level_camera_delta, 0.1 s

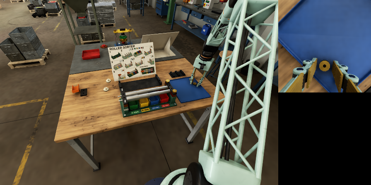R 502 707 835, 0 100 0, -80 1 60, 46. Base. Head -15 45. Camera 738, 0 71 71, 100 0 0

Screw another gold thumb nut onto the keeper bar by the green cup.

R500500500501500500474 E500500
